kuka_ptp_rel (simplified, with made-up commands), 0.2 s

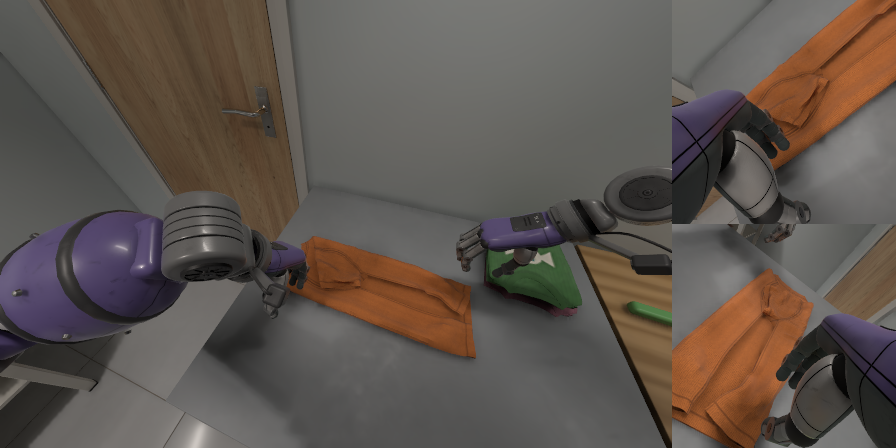R joints 108 102 -94 121 114 -51 -54, 347 -341 906, 0 0 -100, 51 86 0, 39, tips 15 20 124, 21 74 125, 4 74 125, -12 75 121. L joints 88 37 -70 134 55 -93 49, 368 36 901, -19 15 -97, -77 59 24, 56, tips 15 -11 124, 21 -83 125, 4 -83 125, -13 -83 121. Torso joints 403. Base. Head -11 47. Camera 174 -16 1282, 67 -14 -73, -20 -98 0

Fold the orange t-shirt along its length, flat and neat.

R: PTP_REL {A1 -0.55, A2 -0.47, A3 -0.64, A4 -0.39, A5 -0.16, A6 1.03, A7 -0.50}
R: GRIP(38.4)
L: PTP_REL {A1 0.56, A2 -4.26, A3 -1.35, A4 -0.85, A5 -0.44, A6 1.52, A7 -4.35}
L: GRIP(52.2)
L: SET_thumb({thumb_x 0.0, thumb_y -1.0, thumb_z -0.1})
L: SET_middle({middle_x 0.0, middle_y 1.9, middle_z 0.0})
